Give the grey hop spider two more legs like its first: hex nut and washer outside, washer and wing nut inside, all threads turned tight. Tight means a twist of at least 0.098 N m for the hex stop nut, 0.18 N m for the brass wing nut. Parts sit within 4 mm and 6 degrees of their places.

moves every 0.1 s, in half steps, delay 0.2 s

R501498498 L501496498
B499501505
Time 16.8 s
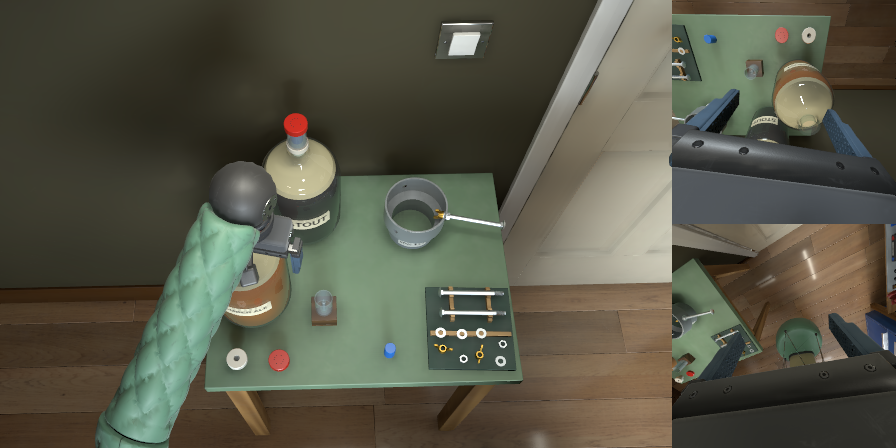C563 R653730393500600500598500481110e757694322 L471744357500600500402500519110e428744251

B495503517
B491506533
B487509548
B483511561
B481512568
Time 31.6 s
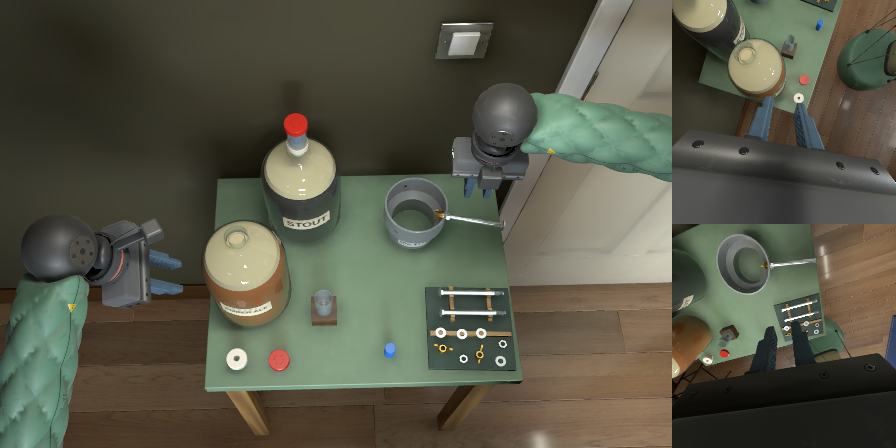C563 R559747390501600499600499492020e681700355 L444737346546587517514512402021e411728217

R441578563502540499500 L614552519496504501500
R443576563501540502500 L610554520496504501500
R443578561501540502500 L610554520498504501500
R443578561502540501500 L612554519498504501500e513510565
R449572553502534501500 L608554518499504502500e515508566
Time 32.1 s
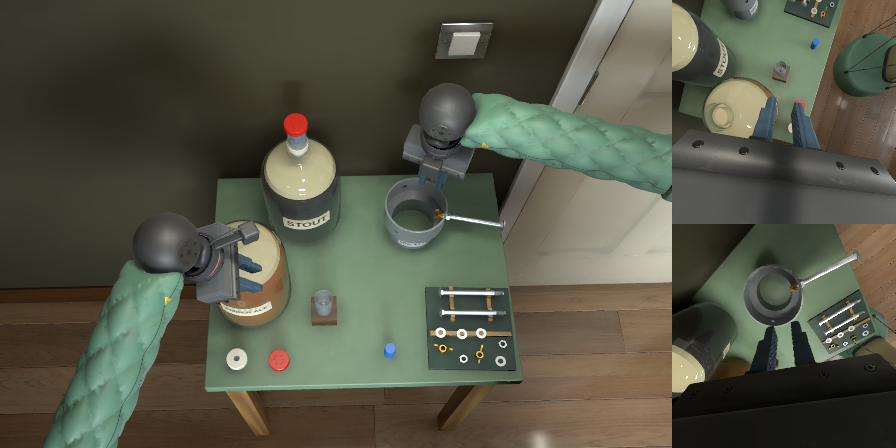C563 R544768407501600499590499457020e661711358 L473752352545588513511509401021e413729226

R461562538502526501500 L611552517499504502500e520510575
R476552526502518499500 L612556519496504501500e524516583
R489526514502510499500 L613552521496504501500e527516586
R499512504 L612554519e532516587
R502500499 L609552518498504501500e533516584
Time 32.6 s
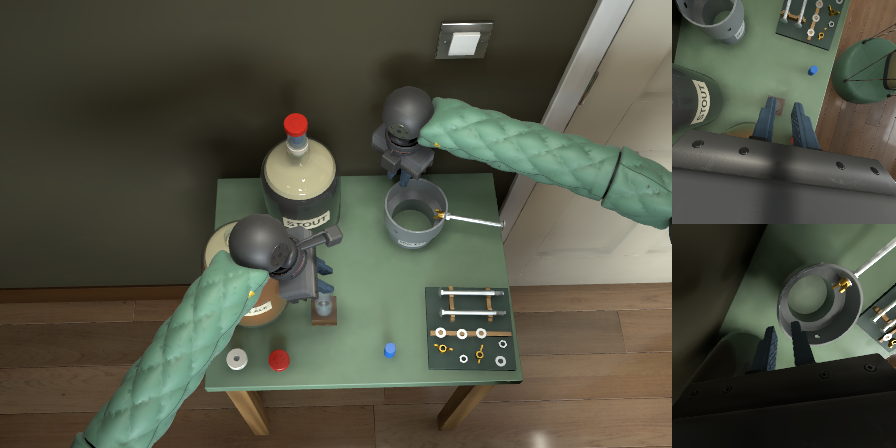C563 R531786419501600499575499434020e643722358 L501767357544589509507506400021e417731242

L609554518496504501500
L610556520496504501500
L613556521
L613556521498504501500
L612556519498504501500e561524595
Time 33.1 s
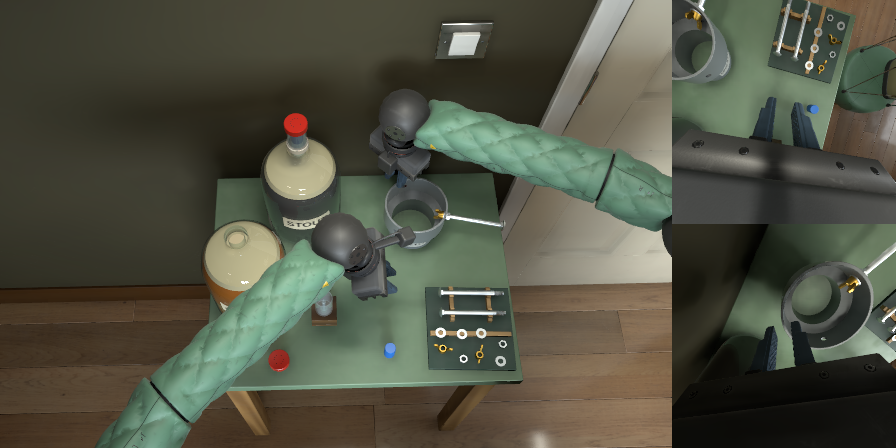C563 R531788420501600500574499433020e642723358 L530782363543590504503503400021e425735263

L608552518499504502500
L605552517499504502500
L592556515
L572552512498502501500
L542542507e534528536
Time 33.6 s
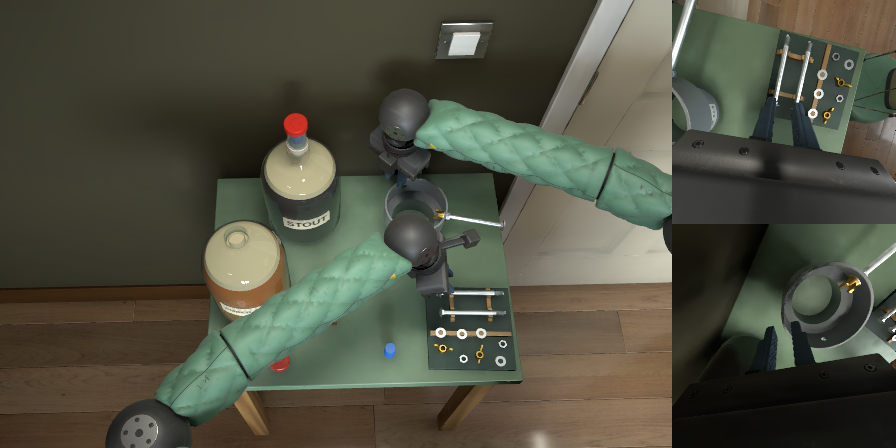C563 R531788420501600500574500433020e642722358 L558797368542591501500501400021e440740286

L521532502e518520520
L508516500
hold
hold
hold
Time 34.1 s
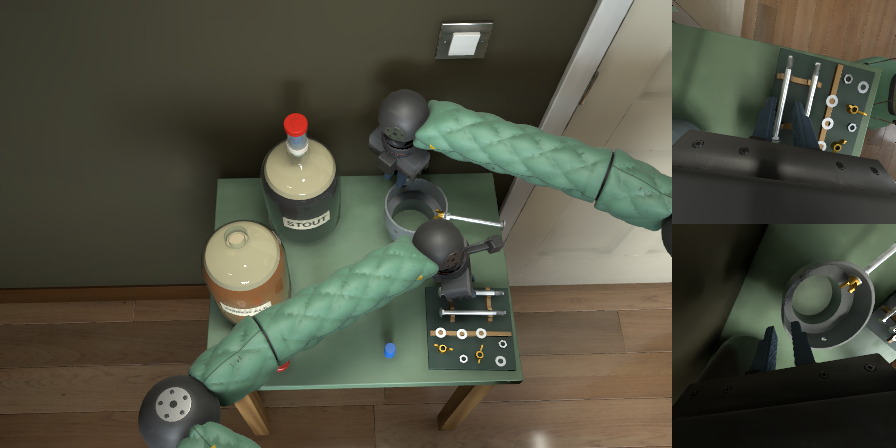C563 R531788420501600500574500433020e642723358 L568808370542591499499500400021e447745293

hold
hold
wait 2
R503496497 L499498498
R503494495
R503494495 L500498500
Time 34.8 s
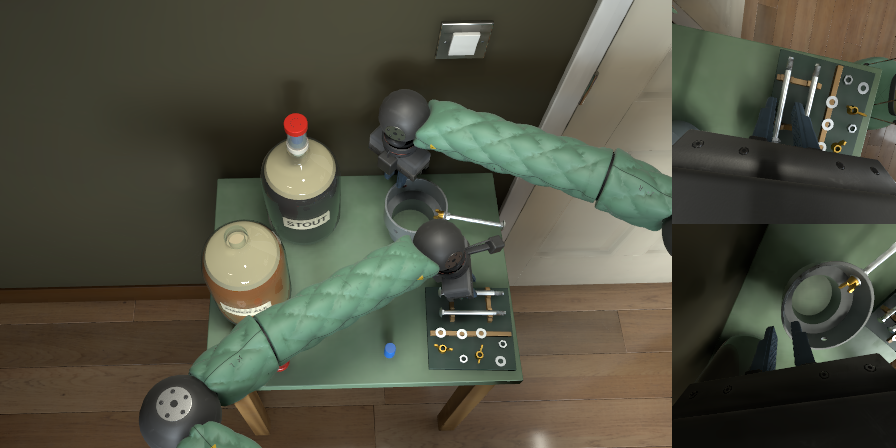C563 R531788420501600500574500433020e642723358 L568808370542591499499500400021e447745293

hold
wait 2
R501500498
R501504498
R501506498501498502500 L503500497
R499506498 L504506499
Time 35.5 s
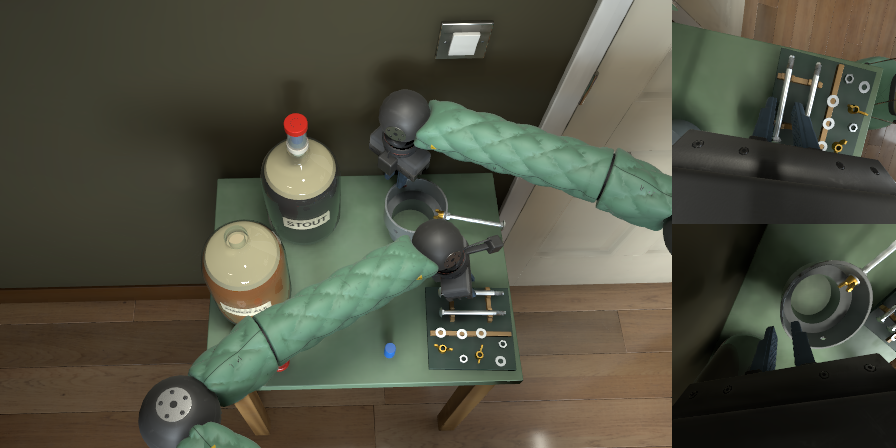C563 R531788420501600500574500433020e642722358 L568808371542591499499500400021e447745293

R499508498 L504508499
R501510498 L504508499
R501508498500498500500 L501508498
R501506498 L502510499
R501508498 L502510499499500498500
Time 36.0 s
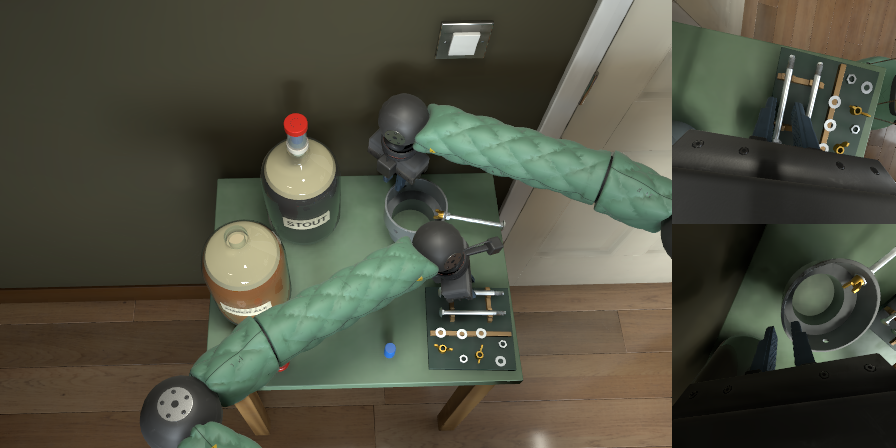C563 R530791420500600500575500434020e642724358 L568810371542591499499500400021e447746293

R501508498 L504508499
R501508498 L502508499
R501508498 L504508499
R501508498 L501508498
R501508498 L501508498
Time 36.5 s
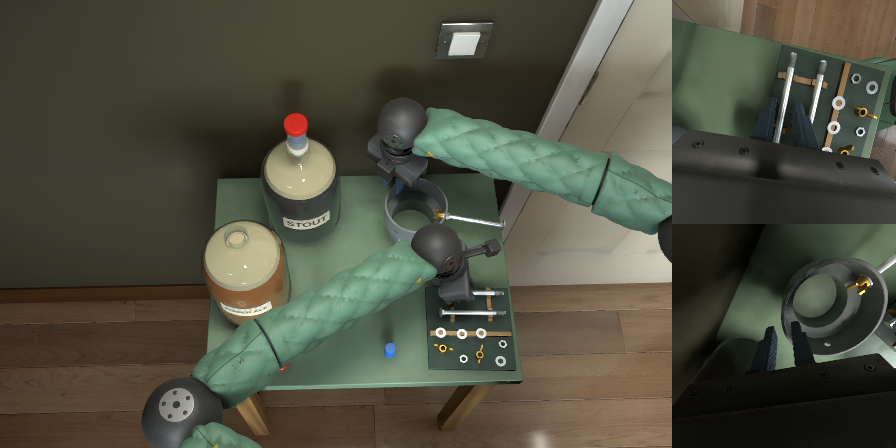C563 R530794420500600500575500434020e642726358 L568813371543590499499499400021e447748293

R501508498 L501508498
R502506499 L504508499
R504506499 L502508499
R504508499 L501510498
L501506498
